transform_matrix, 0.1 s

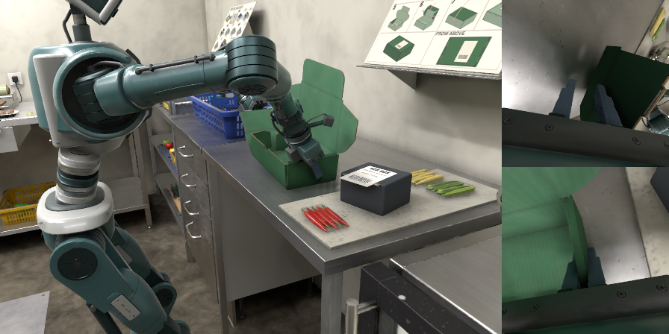R 556 -192 36, 47 13 -87, 1 -99 -14, 8. L 547 135 87, 12 -73 -68, 16 -66 73, 30. Base. Camera 34 -1045 402, 34 88 -33, 92 -38 -4
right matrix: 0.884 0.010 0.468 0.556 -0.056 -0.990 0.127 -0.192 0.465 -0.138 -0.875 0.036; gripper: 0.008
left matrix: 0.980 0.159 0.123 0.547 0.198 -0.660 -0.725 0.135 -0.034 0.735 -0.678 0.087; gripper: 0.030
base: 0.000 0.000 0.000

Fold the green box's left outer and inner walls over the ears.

right matrix: 0.886 0.009 0.463 0.555 -0.002 -1.000 0.023 -0.189 0.463 -0.021 -0.886 0.033; gripper: 0.004
left matrix: 0.980 0.154 0.128 0.547 0.194 -0.579 -0.792 0.105 -0.048 0.801 -0.597 0.077; gripper: 0.040
